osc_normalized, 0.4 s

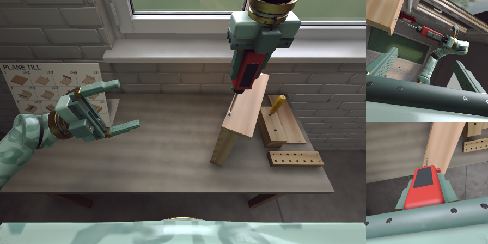R 424 -143 449, 1 0 -100, 4 -100 0, 42. L 358 134 405, 25 -96 12, 14 16 98, 110. Base. Head 0 55. Camera 107 1 703, 57 0 -82, 0 -100 0

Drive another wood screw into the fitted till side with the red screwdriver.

[-0.002, -0.002, -0.016, 0.000, 0.000, 0.000, 0.43, 0.000, 0.000, 0.000, 0.000, 0.000, 0.000, -1.00, 0.000, 0.000, 0.000, 0.000, 0.000]
